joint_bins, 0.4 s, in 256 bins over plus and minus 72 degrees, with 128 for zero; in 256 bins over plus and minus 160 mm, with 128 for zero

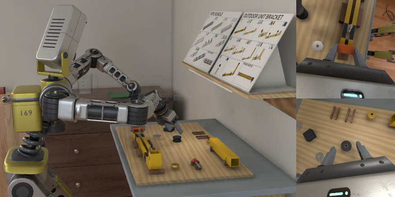R joints 84 15 -88 85 -124 64 50, 568 43 874, 54 27 -80, 45 -89 0, 64. L joints -58 130 41 110 -43 41 -64, 413 148 860, -1 -55 -84, -100 1 0, 47. Torso joints 318. Base. Camera 109 -1802 1431, 18 96 -21, 98 -18 -1

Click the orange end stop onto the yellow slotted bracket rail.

128 128 128 128 128 128 128 148 126 128 127 128 127 126 127 86 128 128 128 128
